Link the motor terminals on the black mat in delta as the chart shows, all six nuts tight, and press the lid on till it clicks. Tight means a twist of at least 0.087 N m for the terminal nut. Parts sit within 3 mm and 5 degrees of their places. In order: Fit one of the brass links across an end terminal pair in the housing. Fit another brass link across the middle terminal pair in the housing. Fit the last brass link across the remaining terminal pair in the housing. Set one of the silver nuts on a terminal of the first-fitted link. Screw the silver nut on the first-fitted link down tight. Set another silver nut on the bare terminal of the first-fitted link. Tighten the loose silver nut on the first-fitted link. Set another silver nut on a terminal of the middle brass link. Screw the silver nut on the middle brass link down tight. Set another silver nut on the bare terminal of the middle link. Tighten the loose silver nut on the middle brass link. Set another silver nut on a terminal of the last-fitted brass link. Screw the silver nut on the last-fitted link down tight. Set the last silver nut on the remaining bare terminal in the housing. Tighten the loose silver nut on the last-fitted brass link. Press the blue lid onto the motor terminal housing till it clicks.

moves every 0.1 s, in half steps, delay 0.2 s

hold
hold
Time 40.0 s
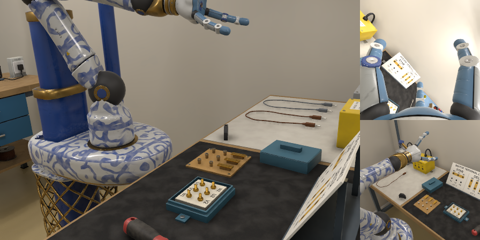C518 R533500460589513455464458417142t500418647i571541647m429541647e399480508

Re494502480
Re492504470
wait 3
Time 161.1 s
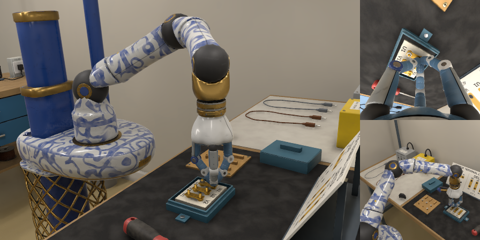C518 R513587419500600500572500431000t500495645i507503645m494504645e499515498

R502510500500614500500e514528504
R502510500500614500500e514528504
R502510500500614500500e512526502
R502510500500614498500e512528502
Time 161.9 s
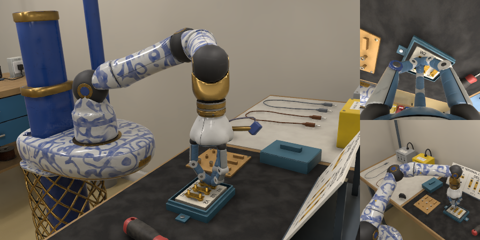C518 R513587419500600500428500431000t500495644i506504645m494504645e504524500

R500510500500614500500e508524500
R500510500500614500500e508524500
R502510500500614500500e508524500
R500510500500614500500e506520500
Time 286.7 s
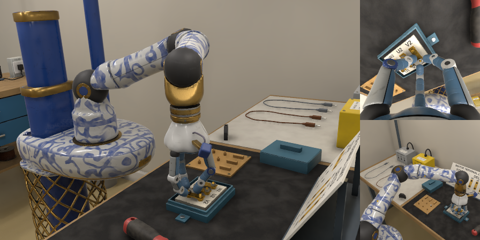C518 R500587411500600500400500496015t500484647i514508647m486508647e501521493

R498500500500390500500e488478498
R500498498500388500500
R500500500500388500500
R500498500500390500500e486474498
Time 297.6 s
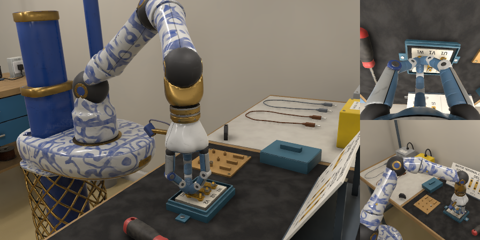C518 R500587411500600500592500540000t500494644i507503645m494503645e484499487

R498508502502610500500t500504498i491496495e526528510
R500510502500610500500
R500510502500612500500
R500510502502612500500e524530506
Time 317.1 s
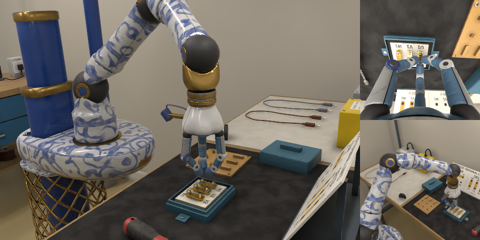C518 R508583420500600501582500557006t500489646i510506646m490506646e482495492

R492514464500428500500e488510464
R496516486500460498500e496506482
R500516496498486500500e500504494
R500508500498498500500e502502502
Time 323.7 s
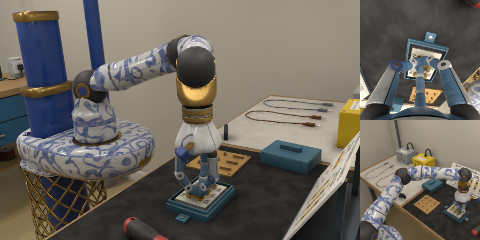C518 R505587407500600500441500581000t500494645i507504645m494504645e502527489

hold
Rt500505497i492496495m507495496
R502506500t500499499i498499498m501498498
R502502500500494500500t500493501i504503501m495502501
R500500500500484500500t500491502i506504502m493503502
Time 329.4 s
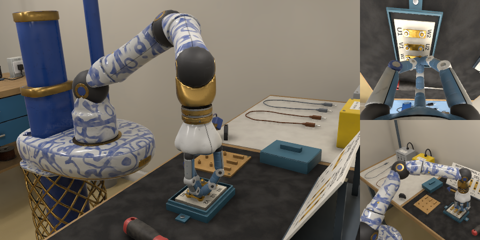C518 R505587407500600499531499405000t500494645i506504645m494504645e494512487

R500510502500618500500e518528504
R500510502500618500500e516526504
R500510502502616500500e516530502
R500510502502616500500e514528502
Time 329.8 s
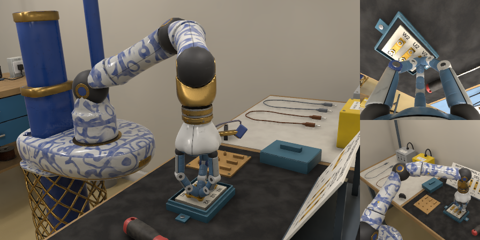C518 R505587407500600500450500413000t500495645i506504645m494504645e497517488

R500510502500616500500e514526502
R500510502500618500500e512526504
R500510502500618500500e512526502
R500510502500616500500e512528500
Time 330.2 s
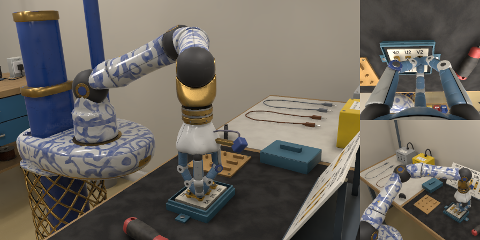C518 R505587407500600500405500468000t500494645i507504645m494504645e499520488

R502510502500616500500e510524500
R502510500502618500500e508526500
R500510500502610500500e506520498
R500510500500570500500e506516500
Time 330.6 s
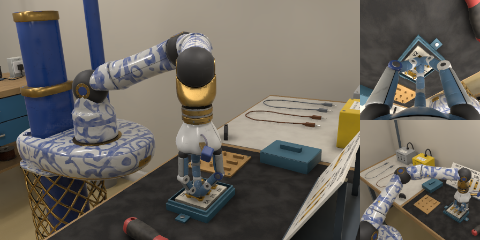C518 R505587407500600499418500557000t500494645i507504645m494504645e501526489

R500510502500530500500
hold
hold
R500506500m507495495
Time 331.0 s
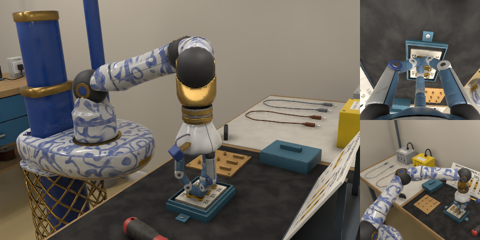C518 R505587407500600499448501586000t500494645i506504645m494504645e502527489

R500504500502498500500t500502499i495497497m504497497
R500502500502488500500t500495501i502501500m497500500
R500500500500472500500t500491502i507504501m493503501
R502500500500438500500t500491502m493503501
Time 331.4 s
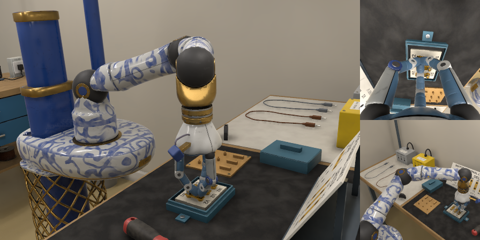C518 R505587407500600500446500584000t500493645i507504645m494505645e502527488

R500500500500406500500e494484502
R500500500500390500500
R500500500500386500500e494484500
R500498500500386500500
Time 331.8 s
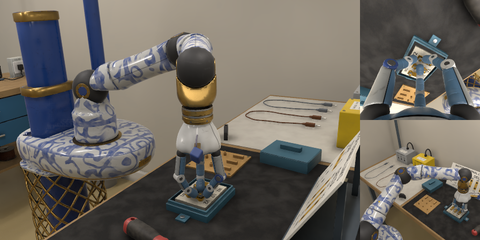C518 R505587407500600500408500540014t500484647i513508646m487508646e500524489

R500498500500386500500e492482500
R500500500500386500500
R500500500500386500500
R498500500500386500500e490480498
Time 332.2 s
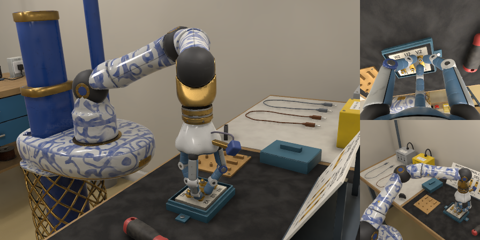C518 R505587407500600500408500460015t500484647i513508646m487508646e499520488

R500498500500386500500
R500500500500386500500
R500498500500386500500e486478498
R500500500500386502500
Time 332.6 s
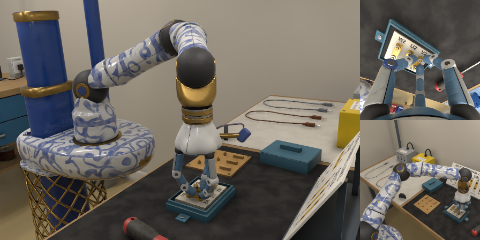C518 R505587407500600500467500405015t500484647i513508646m487508646e496515488

R500500500500386502500
R500498500500386500500e484478494
R498498500500386500500
R500500498500386500500
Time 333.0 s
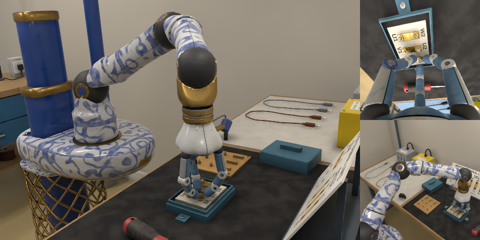C518 R505587407500600500547500412015t500484647i513508646m487508646e493510487

R500500500500386500500e482478492
R500500500500386500500
R500500500500386502500
R498498498500386502500e480482490
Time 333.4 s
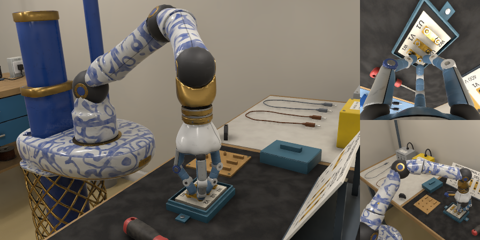C518 R505587407500600500597500474015t500484647i513508646m487508646e489505485

R500498500500388500500
R502500502500386500500
R500500500500386500500e478484490
R500500500500386500500
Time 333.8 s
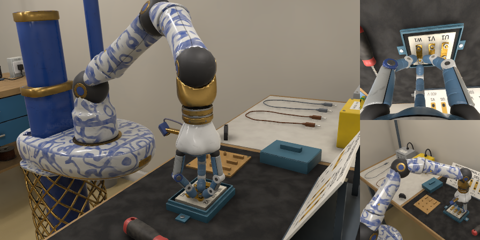C518 R505587407500600500585500553015t500484647i513508646m487508646e484501482

R500500500500394500500
R498498500500432500500
R500500500500474500500
hold
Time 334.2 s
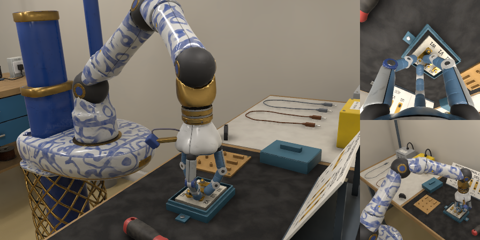C518 R505587407500600500530500595015t500484647i513508646m487508646e479498480

hold
R500500500500504500500t500503500i498499500m502499500
R500500500500506500500t500505500i496498500m504498500
Rt500505500
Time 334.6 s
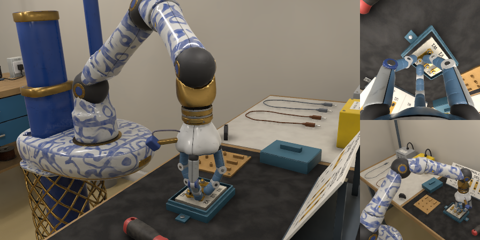C518 R505587407500600500529500596014t500485647i513508646m487508646e479498480

R500502500500504500500t500505500i496497500m504498500
R500504500500516500500t500505500i496497500m504498500
R500506500500534500500t500501500i500499500m502499500e514510506
R500506500500566500500t500503498i496498497m504497498
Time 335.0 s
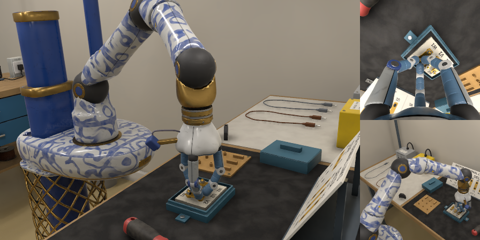C518 R505587407500600500535500594005t500490647i509505647m491506647e480498480

R502506502500596500500t500506496i492496495m506495495
R500506502500612500500m506495496e526520512
R500506500500614500500i493497497m505496497
R500506500500614500500m503498499
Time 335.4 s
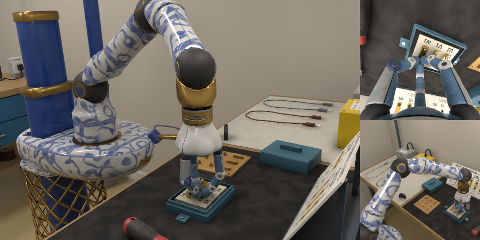C518 R505588407500600500576500565003t500491646i509504646m492505646e483500482

R500508500500614500500i495498498m504498498e526524510
R500508500502614500500t500503499i494497497m505497497e528528510
R500508500502614498500i493497496m506496496e526528508
R500508500500614498500t500504498i492496495m508496495e522526508
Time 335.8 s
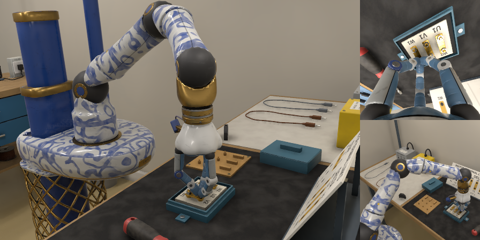C518 R505587407500600500598500480000t500494644i507503645m493504645e489505485

R500508502500614500500e520526508
R500508502500614500500e520526506
R500508502500614500500t500504498e520526506
R500508502500614500500e520526504
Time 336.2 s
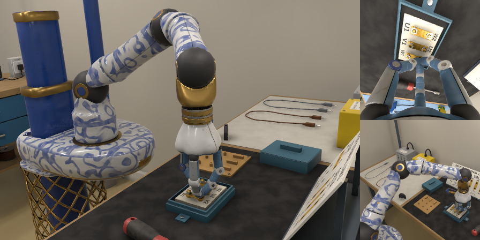C518 R505587407500600500553500415000t500495644i506504645m494504645e493510487

R502508500502614500500e518528504
R502508502500612500500e518528504
R500510502500612500500e516526504
R500510502500614498500e514524504
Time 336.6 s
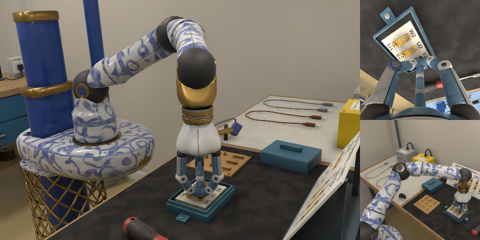C518 R505587407500600500475500403000t500495644i506504645m493504645e496515488

R500510502500614498500e514526502
R502510502500614500500e514528502
R502510502502614500500e514528502
R502510502502614500500e512526500
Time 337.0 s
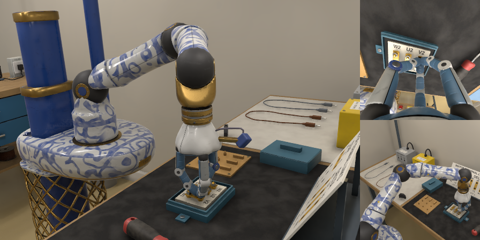C518 R505587407500600499418500443000t500495644i506504645m494504645e498518488

R502510502500614500500e512524502
R502510502500614500500e510524502
R502510502500614500500e510524500
R502510502500614500500e510526500
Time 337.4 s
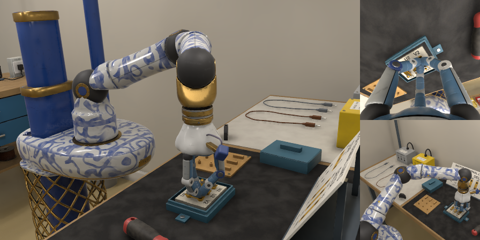C518 R505587407500600500405500530000t500495644i506504645m494504645e501524489

R502510502500606500500e508522500
R502510502502570498500e504514498
R502510502502528500500
hold
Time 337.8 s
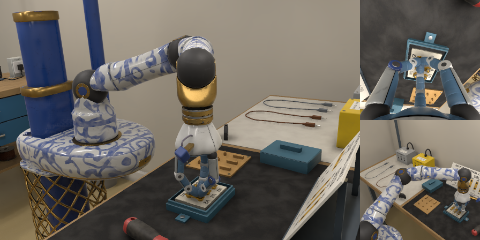C518 R505587407500600499445500584000t500495644i506504645m494505645e502527489

hold
R502506502m507495496
R502502502t500501499i496497497m504497497
R502500502500488500500t500495501i502501500m497500500
R502500500500472500500t500491502i506504502m493502502
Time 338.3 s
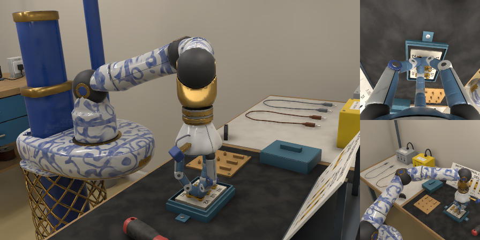C518 R505587407500600500447500585000t500494644i506504645m494505645e502527489

R500500500500438500500i507504502m493503502
R498500500502408500500t500494502i507504503e494486498
R500500500502392500500i504502501
R500498498500386500500t500499500i501500500e494486500
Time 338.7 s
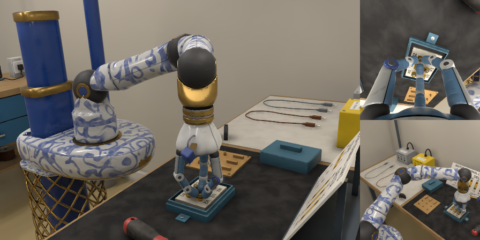C518 R505587407500600500418500557013t500485646i513507646m488507646e501525489

R500498500500386500500
R500500500500388500500
R500500500500388500500i499500500e490478498
R498500500500386500500
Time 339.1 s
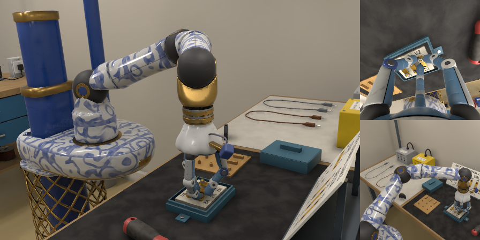C518 R506587407500600500402500480015t500485646i514508647m487508646e499521488

R500500500500386500500e490480498
R500498500500388500500
R500500500500386500500e488480498
R500498500500386500500
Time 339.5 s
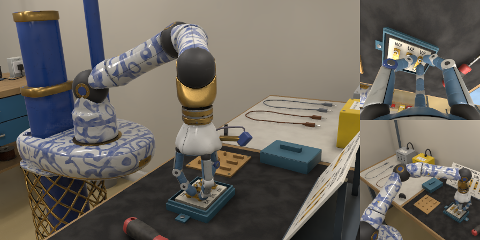C518 R505587407500600500448500415015t500485646i513508647m487508646e497516488

R500500500500388502500
R500498500500388500500e486478494
R500500500500388500500
R500500500500388500500
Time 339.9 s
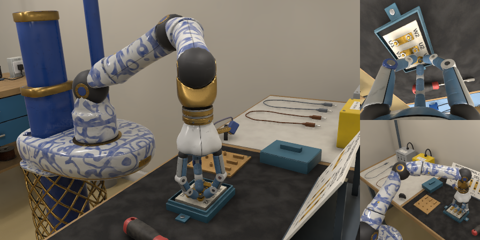C518 R505587407500600500527500404015t500485646i513508647m487508646e494512487

R500500500500386502500e482480492
R498498500500388502500
R500500500500388500500e482482492
R498498500500388500500
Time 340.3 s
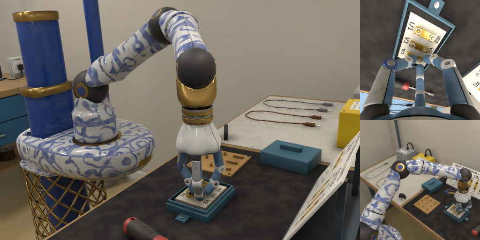C518 R506587407500600500588500453015t500485646i513508647m487508646e490507486

R500500498500386502500
R500498500500386502500e480482490
R500500500500388500500
R500500500500388500500
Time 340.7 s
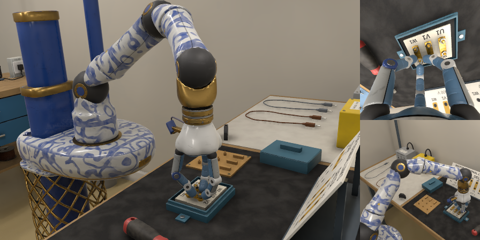C518 R505587407500600500595500532015t500485646i513508647m487508646e486503483

R500500498500388500500e478484488
R500500500500394500500
R500500502500432500500
hold
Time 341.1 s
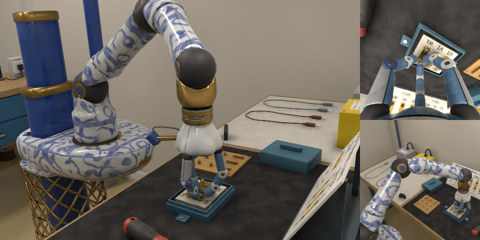C518 R506588407500600500543500590015t500485646i513508647m487508646e481499481

R500500500500496500500
hold
hold
R500498500500500500500t500502500i498498500m502498500
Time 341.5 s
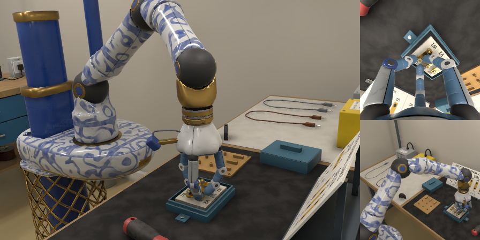C518 R505588407500600500532500595015t500485646i513508647m487508646e480499480

R498498500500498500500t500504500i496497500m504497500
Rt500504500i496497500
Rt500504500i495498500m504498500
R500502500t500504500i495498500m504498500
R500502500500502500500t500504500i497499500m505497500
